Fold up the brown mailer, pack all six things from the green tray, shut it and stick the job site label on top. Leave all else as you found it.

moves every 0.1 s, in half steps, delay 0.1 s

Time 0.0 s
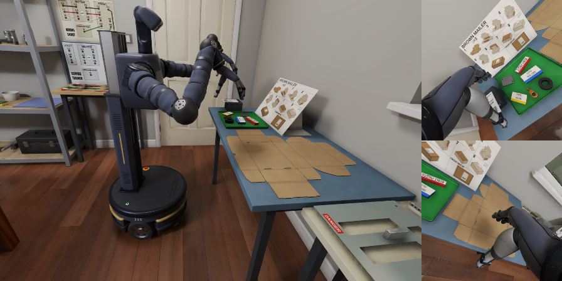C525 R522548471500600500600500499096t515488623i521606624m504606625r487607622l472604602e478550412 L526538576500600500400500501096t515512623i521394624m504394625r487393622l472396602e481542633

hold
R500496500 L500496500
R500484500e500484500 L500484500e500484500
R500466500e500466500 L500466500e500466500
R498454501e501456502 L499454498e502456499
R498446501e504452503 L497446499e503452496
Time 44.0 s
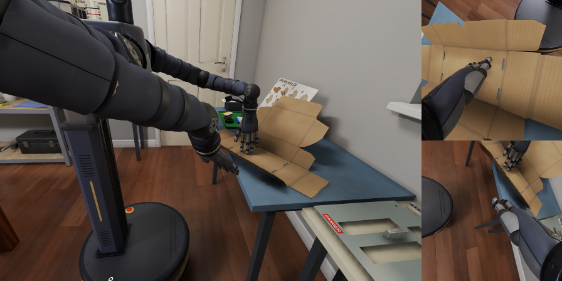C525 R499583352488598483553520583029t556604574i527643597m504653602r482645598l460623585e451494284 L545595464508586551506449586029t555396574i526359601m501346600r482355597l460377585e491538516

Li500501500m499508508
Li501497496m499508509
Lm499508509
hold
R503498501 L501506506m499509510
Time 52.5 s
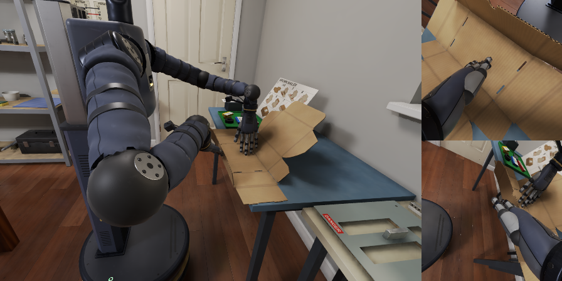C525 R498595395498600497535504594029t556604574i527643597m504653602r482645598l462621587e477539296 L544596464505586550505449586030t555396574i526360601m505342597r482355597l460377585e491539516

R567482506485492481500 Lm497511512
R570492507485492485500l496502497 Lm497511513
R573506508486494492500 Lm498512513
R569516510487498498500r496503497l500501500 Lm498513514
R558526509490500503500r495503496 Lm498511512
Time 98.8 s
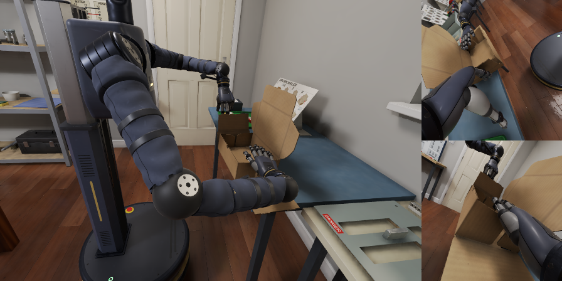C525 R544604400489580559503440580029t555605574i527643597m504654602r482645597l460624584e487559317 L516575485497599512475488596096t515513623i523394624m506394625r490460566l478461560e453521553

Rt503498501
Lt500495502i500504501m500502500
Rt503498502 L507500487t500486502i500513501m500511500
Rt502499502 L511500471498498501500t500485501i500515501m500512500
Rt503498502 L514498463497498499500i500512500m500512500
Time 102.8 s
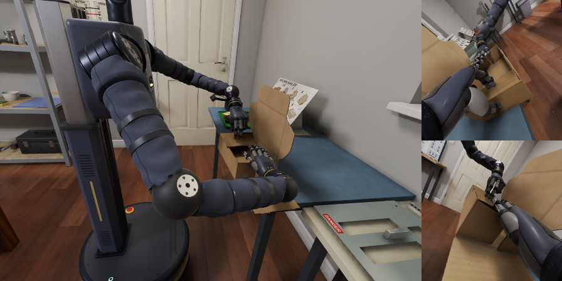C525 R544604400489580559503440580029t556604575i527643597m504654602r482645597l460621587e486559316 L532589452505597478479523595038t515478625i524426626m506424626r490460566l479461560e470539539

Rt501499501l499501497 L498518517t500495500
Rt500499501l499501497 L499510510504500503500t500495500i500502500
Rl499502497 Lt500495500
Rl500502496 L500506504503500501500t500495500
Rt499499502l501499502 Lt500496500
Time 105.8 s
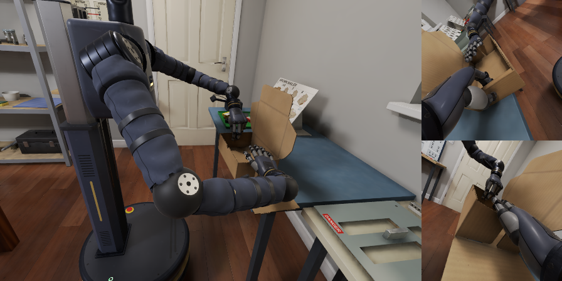C525 R544604400488580559504441581029t555604574i527643597m504654602r482645597l460622586e487559317 L531593456502600492478508597004t515454622i523435624m506434623r490458556l478458551e472536538

Rt499499502 L504502486537500509500t500497499i500498501m500495502r500499500
Rl499501498 L505504488536500507500t500498499i500497500
Rt500499502l499501499 L503506489536500507500t500498499
L504510491534500508500t500498499i500499500m500499500l500500501
L505516493526500506500r500501501
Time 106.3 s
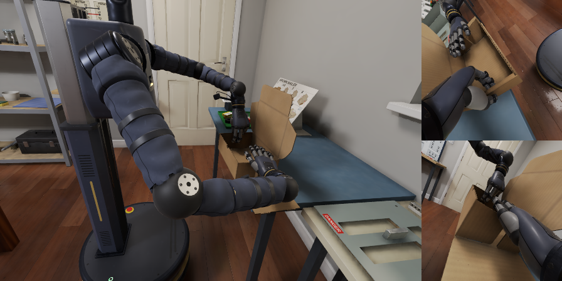C525 R544604400488580559504441581029t553605574i527643597m504654602r482645597l460623584e487559317 L531593454494597525479475594013t514458623i523431624m506429625r490457556l478458550e485529529

Rt501499501l500499501 L504524495515500503500i500499501m500499500r500501502l501501502
L504520498t501496499r500501502l501501502
Rl500499501 Lt501496499m500499500r500500502l501501502
Lr500501502
Lr500501502
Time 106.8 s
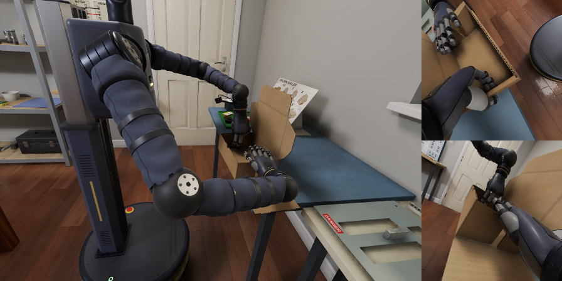C525 R544604400488580559504441580029t555604574i527643597m504654602r482645597l460623584e487559317 L531596454492593536479463591018t514461624i524429625m506428625r490458557l478459553e490528523

Rt501498502l500499501 Lt501494499r500501503l500500501
Lt502483494i499506498m500505498l501500502
Lt504470486i499513496m499512496r500500502l501500501
Rt500499501 Lt506461477i498519494m499517493r500500501l500500499
L502508499i499515496m499512496r500499499
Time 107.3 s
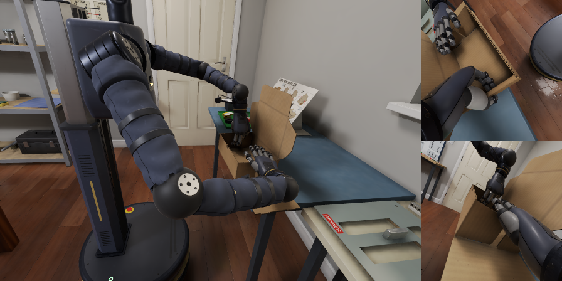C525 R544604400487580559504441581030t554604575i527643597m504654602r482645597l460623585e487559317 L531596454493593537480463591009t515459623i523435624m506435622r490458558l479459554e490528523

Lt506462478i499509498l500499498
Lt506464479m500506498l500499498
Lr500501499
Rt501499501 Li499509497m500507498
Rt501500501 Lt505464479
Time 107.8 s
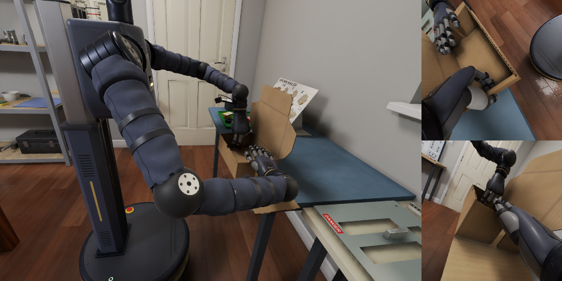C525 R544604400487580559504441581029t553604575i527643597m504654602r482645597l460623585e487559317 L531596454493593536480463591005t515457623i523437624m506437621r490456556l478458551e490528524

Rt500500501
Rt498501500
Rt499499501
Rt500499501
L503510496
Rt501499501 L503512496
Rt500499501 L503514496
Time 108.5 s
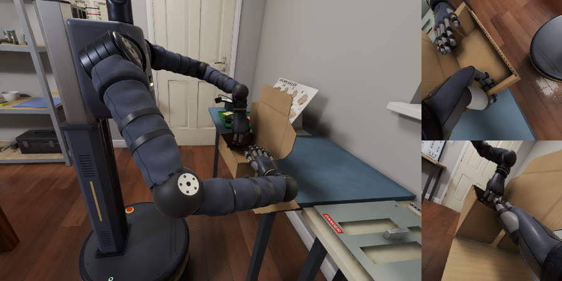C525 R544604400488580559504441580028t552605574i527643597m504654602r482645597l460623585e487559317 L531596454493593536480463591005t515457623i523438623m506437621r490457556l478458551e489528524

hold
Rt500499501 Lt506464478i498511496m500508497
Rt500500501
hold
hold
Rt500499501
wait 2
Rt501499502 L502502499494500501500t505466481i499509497m499507498
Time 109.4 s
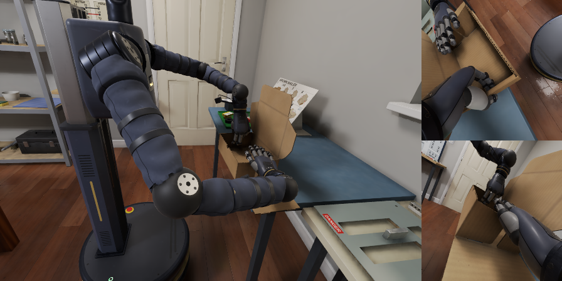C525 R544604400488580559504441580028t550606573i527643597m504654602r482645597l460623585e487559317 L531596454493593536480463591005t515458623i523438623m506437621r490457555l478458551e489528524

Rt501499502 L500492500483500498500t504471485i499507498m500504499
Rl501500501 L501490502475498496500t503474487i500505498m500503499
L500490504469498494500t503476489i500504499m500501500
L501492506469498494500t502477490i500502500m500499501
Rl500498502 L502494508468498495500t502478490i500501500m500498501
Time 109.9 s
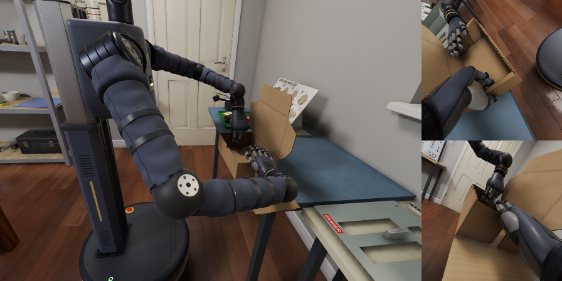C525 R544604400488580559503441580028t551605574i527643597m504654602r482645597l461624585e486559317 L531594454497599515480484597006t515459624i523438623m506438622r490456556l478458551e482532532

R498520501l500497503 L501496511468498495500t502479490r500501500
L501496511467498493500t501480491
Rl499500499 L502496508465498494500t501480492i499506499m500503499
Rt500499501 L503498505469498497500t501482493m500504499e463518520
Rl499502497 L502500504480498497500
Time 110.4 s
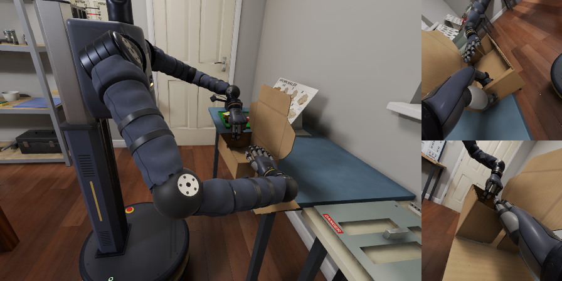C525 R544604400488580559504441580028t551605574i527643597m504654602r482645597l461621587e486559317 L531593455503599489479512597005t515456623i523436624m506435623r490456557l478458551e472536538

Rl499501499 Li499507498
Rl499500500 Lt501482493m500505498
Rt500499501
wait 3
Rt502499502l500500501 L504500498m499506498
hold
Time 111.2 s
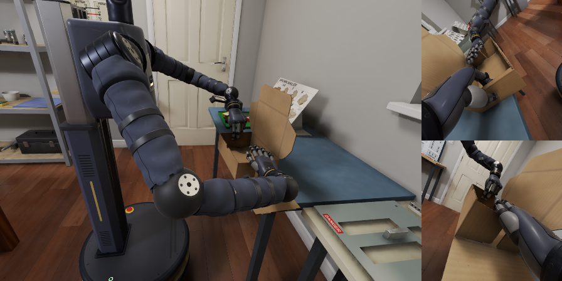C525 R544604400487580559504441580028t550605574i527643597m504654602r482645597l460622585e487559317 L531593455504599483479517596005t515455624i523436625m507435623r490457557l478458551e469537540

Rl501500500 L503498496
Rl500500499
Rl500500499
Rt498500501l499500500 L504502498
Rl500499501
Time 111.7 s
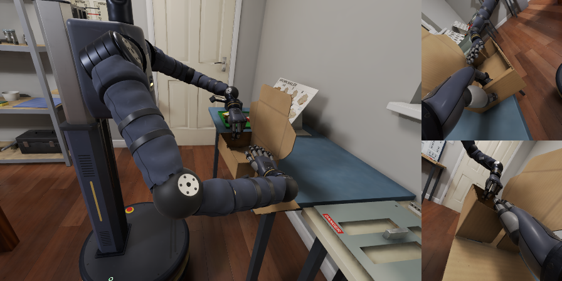C525 R544604400488580559504441580028t552605574i527643597m504654602r482645597l460623584e487559317 L531593455504599483479517596005t515456624i523436625m506436624r490457557l478458551e469537539

Lt500483493m500505498
L502510499t500485494i500506498m500504498
Rt498500501l500499501 L503520501
Rl500499502 L503524501t500486494
L501532502i499505498m500503498
L501532502t501485494i499504499m500501500
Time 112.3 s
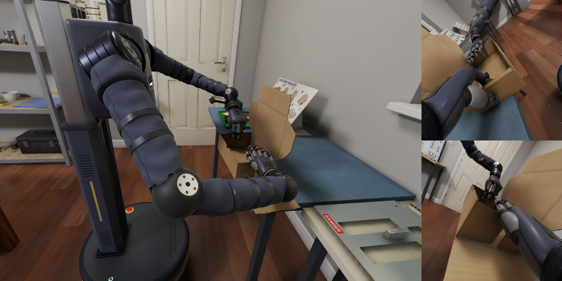C525 R544604400488580559504441580027t549606574i527643597m504654602r482645597l460622586e487559317 L531593455506598483479518596005t516456624i524437625m506436623r490457557l478458551e469538539

Rl500501500 L501532502
hold
Rt501499501 Li499504499
R502520499l500500499
Rl500501499 Lt501486495
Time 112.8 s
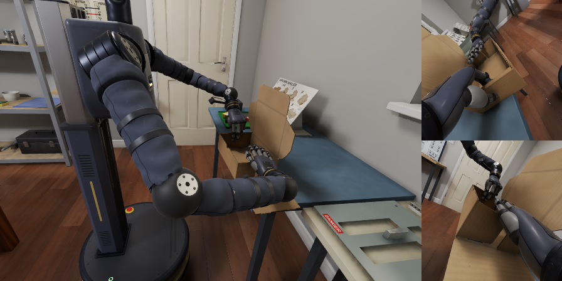C525 R544604400488580559503441580027t549606574i527643597m504654602r482645597l460622586e487560317 L531593455507598483480519596005t516456624i523436625m506435624r490457557l478458551e469539539

hold
L501530502t501482492i499506498m500503498
Rl500500499 L501522502t503470484i499512496m500509496r500501500l501500501
Rl500500499 L502514504t505462477i498517494m499514494
L502506504t505462477i498517493l501500500
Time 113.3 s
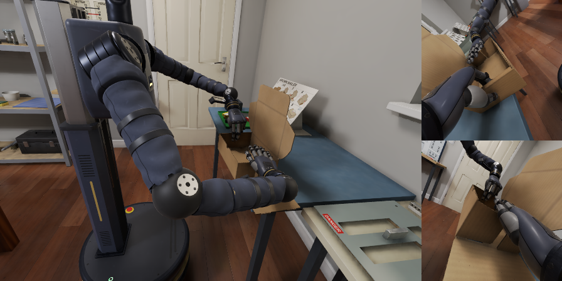C525 R544604400488580559503441580027t550606574i527643597m504654602r482645597l461623586e487560317 L531593456506598483480518596004t516454624i524436625m506436623r490457557l478458552e469538540

L500498504i497518493m499514494r500500498l500500499
L502498504
Rl499501497 L501498502m500515493
Rl499501497
Rl498501496 L502500504499498503500
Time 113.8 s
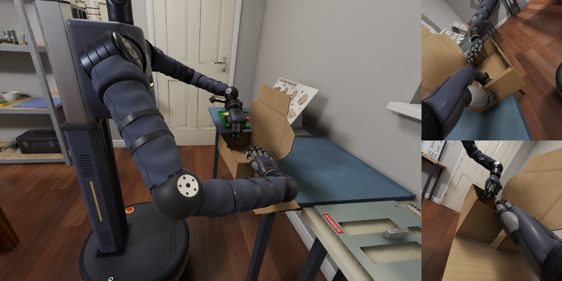C525 R544604399488580559503441580028t550606574i527643597m504654602r482645597l461622586e486559316 L531593456505599484480517596003t516454624i523436625m506435624r490456557l478458551e469538540

Rl498502495
Rt500499502l498502495
Rl499501497
Rl501501500
L502502504t505466480i499517494m499513494
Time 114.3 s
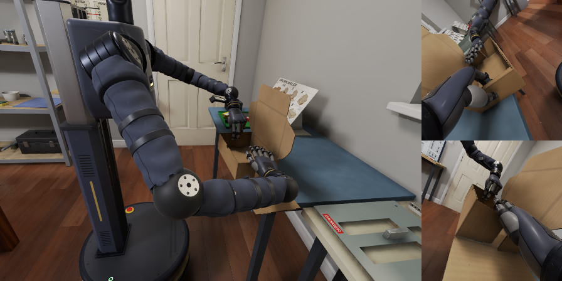C525 R544604400487580559504441580028t551606574i527643597m504654602r482645597l459625581e487559317 L531593456505599484479517596003t516454624i523435625m507435624r490456557l478458551e469538540

Rl501500502 L502508504t503473486i499513496m499509496
Rl500498503 L502514504t503478490i499510497m499507497
Rl500497504 L502518504t502481492i499508498m500505498
L502524504t502484493i499507498m500504498
Rl501498503 L502532504t501485494i499506498m500503499
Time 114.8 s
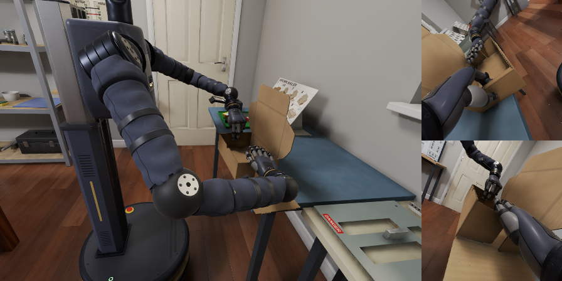C525 R544604400487580559504441580028t550606574i527643597m504654602r482645597l460623585e487559317 L531593456506598483479518596004t516455624i524435625m506435624r490456557l478458551e469538539

L500536504t501486494i499505498m500502499
Rt500499501 L500538504t500487495
Li500504499m500501500
Lt500488495
hold
Rl500500499 Li499504499
Rt501500501 Lt500489496
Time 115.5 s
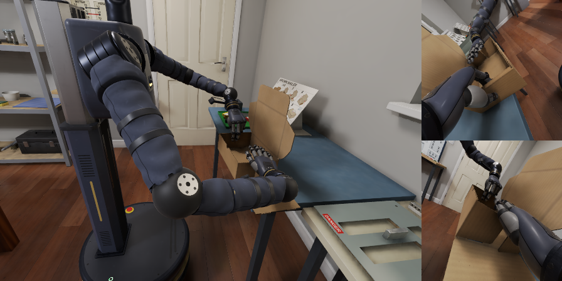C525 R544604400487580559504441580028t549606574i527643597m504654602r482645597l461622586e487559317 L531594456507598483480518596005t516455624i524435625m506435624r490456557l478458551e468539540

Rl500501499 L500536504t500485494i499505499m500503499r500501499
L502526504t502473486i498512496m499509496r500501500l501500501
Rt500499501 L501516502t504462477i498518493m499515493
Rt502498501 L503506501
Rt499499501l499500500 L502498499t505463477r500500498
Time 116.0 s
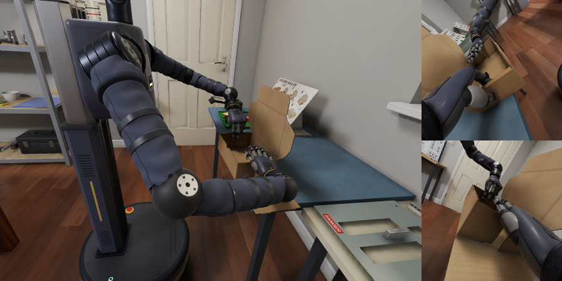C525 R544604400488580559504441580028t552606574i527643597m504654602r482645597l460623585e487560317 L531593456506598483479518596003t516454624i524436625m506435624r490457558l478459552e468539540

Rt502498502l499500499 L502498499i497518493l500500499
Rt500499502l499500500 L502498499
hold
hold
Rl500500499
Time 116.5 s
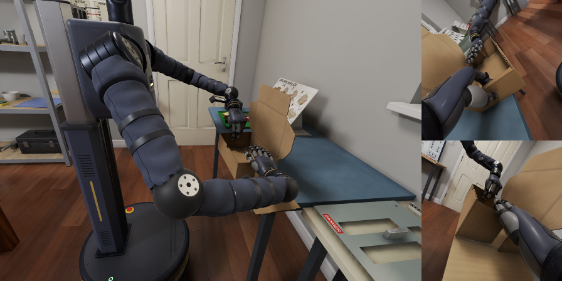C525 R544604400488580559504441580028t552605574i527643597m504654602r482645597l460624584e487559317 L531593456505599484479517596003t516454624i523436625m506435624r490456557l478459551e469538540

hold
Rl500500499
Rl500499501
Rt499499501 L503502501t505466479i498517494m500513494
L503508501t504470483i498514495m500510495e500498500
Rt499500501l500499501 L503514501t503473486i499512496m500509496
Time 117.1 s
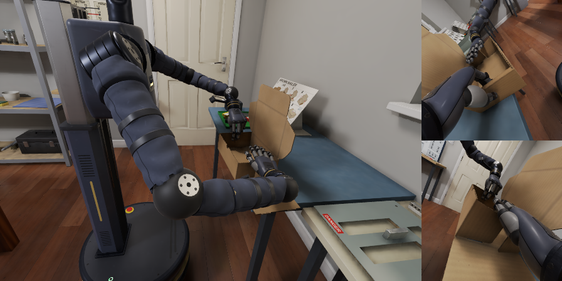C525 R544604400487580559504441580028t551605574i527643597m504654602r482645597l460623584e487559317 L531593456505599484479517596003t516454624i523436625m506435624r490456557l478459551e469538540

Rt500500501l500499502 L503518501497498504500t503475488i499511497m499507497
Rt499500501 L504526503t502477489i499510497m499506498
L502532504t502478490i499509498
Rt500499501l501500500 L502538504498498505500t502479490i499508497m500505498
Rt501499501 L502538504
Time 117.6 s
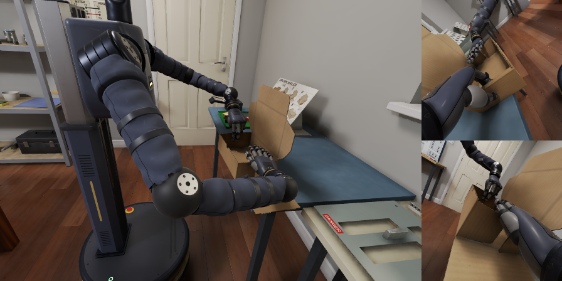C525 R544604400488580559504441580027t549606574i527643597m504654602r482645597l460622586e487559317 L531593456506598483479518596004t516455624i523436625m506435624r489456557l478459551e468538539

Lt501480491
Rl500501499 L502538504i499507498
hold
hold
Rl499500500 L504528503t503471485i498512496m499509496r500501499l500500501
Rt501499502 L503516501t504463478i498517494m499514494
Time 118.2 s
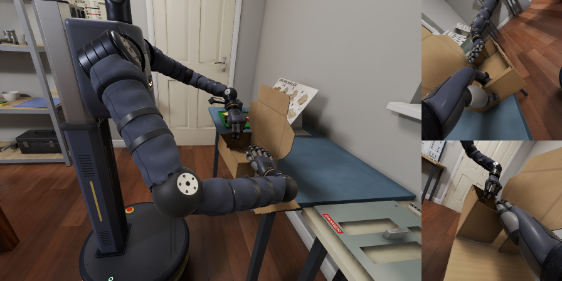C525 R544604400487580559504441580027t548606574i527643597m504654602r482645597l461624585e487559317 L531594456507598482479519596004t516455624i524436625m506435624r489456557l478459551e468539540

L504506500t505462477
Rl500500499 L505498497i498518494
Rt500499501 L505496497i497518493l501500499
Rt501499502l500499500
Rl500499501
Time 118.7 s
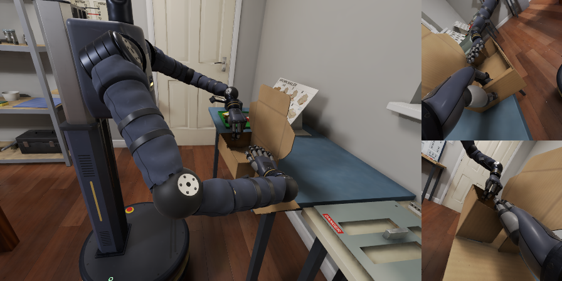C525 R544604400487580559504441580028t552605574i527643597m504654602r482645597l460623584e487559317 L531593456504598483478518596003t516454624i523436625m506436624r489457557l478459551e469538539

Rt502498502l500501500
Rl500501500
Rl500499501
Rl500499501
Rt500499502
Rt499499501l500499501 L504502498t505465479i498516494m500513494r500500498
L504508498t503472485i498512496m500509496l500499500
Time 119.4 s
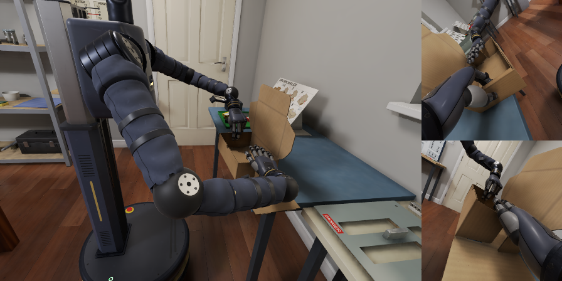C525 R544604400487580559504441580028t552605574i527643597m504654602r482645597l460624584e487559317 L531593456504598483478518596003t516454624i523436625m506436624r489457557l478459551e469538539

L504514498t502479490i499508497m500505498
Rt500500501 L504518498t502483493i499506498m500503499
L502524499t501485494i500504498m500502499
Rt500500501 L502530499t501487495i500503499m500500499
L502536499t500489496
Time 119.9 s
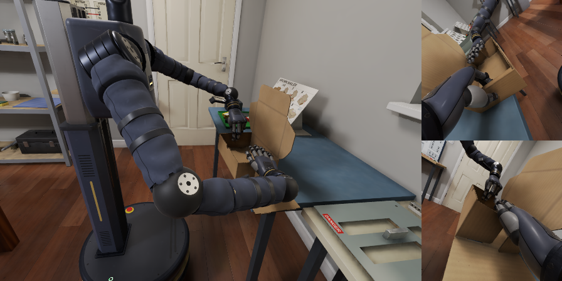C525 R544604400487580559504441581028t549606574i527643597m504654602r482645597l460622586e487559317 L531593455505598482478519596005t516456624i523436625m506436624r489456557l478458551e469539539

L502536499t500490496i500502500m500499500
Lt500490497
Rt501499501 L502536499t500491497i500501500
hold
Rt502499501
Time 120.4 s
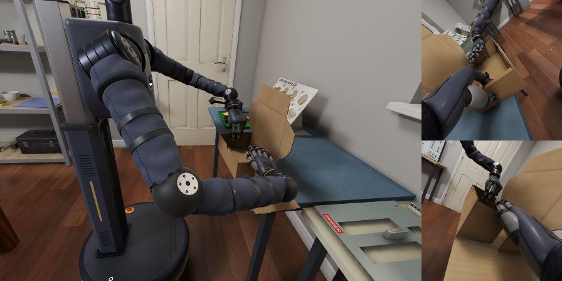C525 R544604400487580559504441580027t549606574i527643597m504654602r482645597l460622586e487559317 L531594455507598482479519596007t516457625i524436625m506434624r489456556l478458551e468539539

Lt500491497r500501500l500501501
Rl500501500 L500536500503500510500t499492497m500499500
Rt502498501 L501530497517500514500i499500500m500499501r500501501l501501501e525488488
Rt503498502 L501526493529500516500t499493498l501500501
Rt502498502l501499501 L501522490536500516500t499494498m500499501r500501502l501500502
Rl501498502 L501516490538500515500
Rt501499501 L501510490538500515500t500494498r500501503l501501502
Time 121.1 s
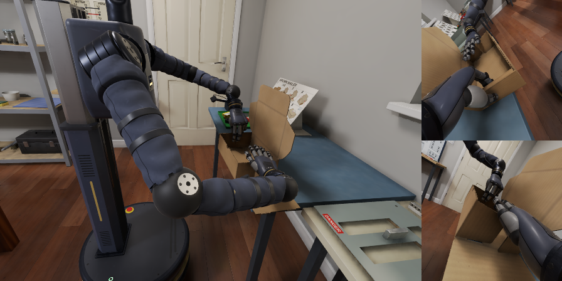C525 R544604400488580559504441580028t552605574i527643597m504654602r482645597l460623585e487559317 L532594455502600499478502597008t516457625i523435625m506433625r489458556l478459552e475534536

Rt503498501l499501499 L501506490537500514500
Rl499501498 L502502492535500510500
Rt502499501l499501498 L502502492533500509500r500500501l500500501
Rt501499501 L502512492522500506500t501494498
Rt500500501 L502520492511500503500r500500501
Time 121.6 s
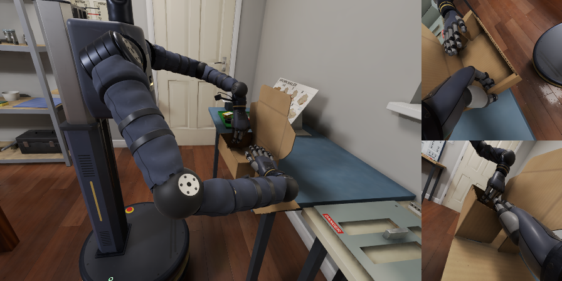C525 R544604400488580559504441581029t553605574i527643597m504654602r482645597l460623585e487559317 L531594454492594533479466592010t515458625i523434625m506433625r490458559l478460554e489528525

L502518495e509498488
Rt499499501 Li501500500
Rt499499501
Rl500499501 L501512497
Rt499500501
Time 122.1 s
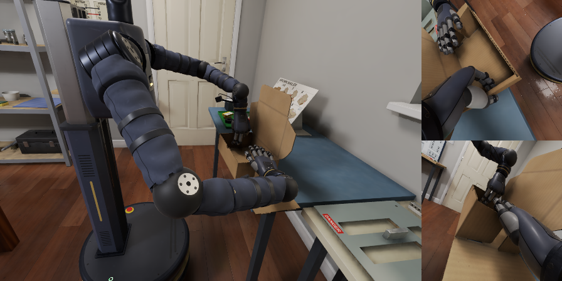C525 R544604400488580559504441580028t550606574i527643597m504654602r482645597l460623584e487559317 L531595454492593535479464591011t515460625i524434625m506433625r490458559l478460554e490527524

Rt499500501 Lt501488496i499502499m500501499r500500502
Rl499500500 Lt503475490i498509497m499507497
Lt505463481i498516495m499513494r500500501
Lt506458476i498518494m499515494r500500499l501499498
Rl500500501 Lt506458476r500500498
Lt506459476r500500498
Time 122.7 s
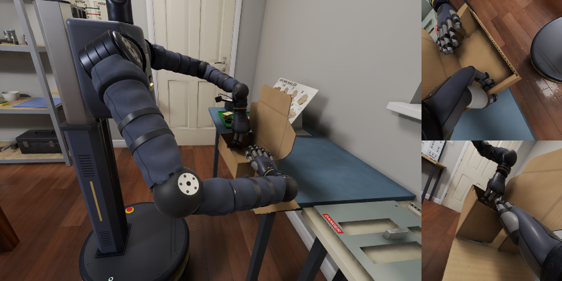C525 R544604400488580559504441580027t549606574i527643597m504654602r482645597l459623584e487559317 L531595454492593535479464591005t515457624i523437624m506437623r490458558l478459554e489527524

Rt499499502l501499502 Ll500499498
Rl501500500 Lr500499499
hold
hold
Rl500499501 L500512500t505466482i498512496m500510497
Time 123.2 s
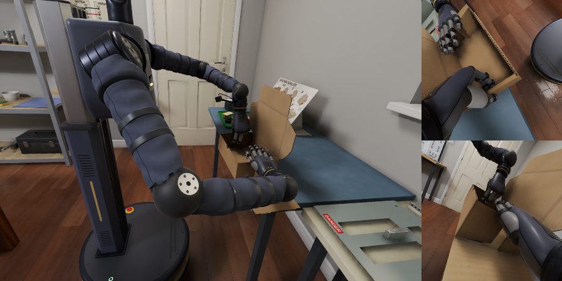C525 R544604400488580559504441580027t548606574i527643597m504654602r482645597l460624584e487559317 L531595454492594533479466591005t515457624i523437624m506436623r490457556l478458551e489527524

L499512503t504471486i499509497m500507498
Rt500500501 L499518503t503476490i499508498m500505499
Rl500499501 L499524503t502479491i499507498m500504499
Rl500499501 L499528503t502481492i499506498m500503499
Rt501499501 L498534505t502482493i499505499
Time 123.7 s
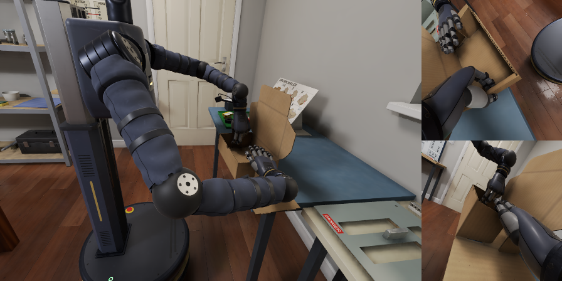C525 R544604400488580559504441580027t549606574i527643597m504654602r482645597l460622586e487559317 L531595454492594533479466591006t515457624i523436624m506436623r490456556l478458551e489527525

Rt502498501 Lt502483494m500502500
Rt503498502 Lt501483494i500503499m500501500
Rt504497502 L498530505t501484494i500503499
hold
Rt501499501
Rt502499501 Lt501484495m500500501
